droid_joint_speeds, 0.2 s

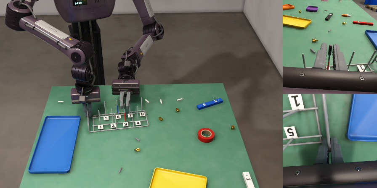R joints 90 17 -111 68 -71 8 -28, 563 -107 21, -1 0 -100, -17 -99 0, 4. L joints 16 20 -43 94 15 -21 -156, 646 28 92, 93 -32 -19, -33 -94 0, 11. Torso joints 752. Base. Camera 1650 -211 944, -76 23 -61, 30 95 -1

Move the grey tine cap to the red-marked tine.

[0.00, 0.00, 0.00, 0.00, 0.00, 0.00, 0.00, 1.00, 0.00, 0.00, 0.00, 0.02, 0.00, -0.02, 0.00, 0.82, 0.000, 0.000, 0.000, 0.00]
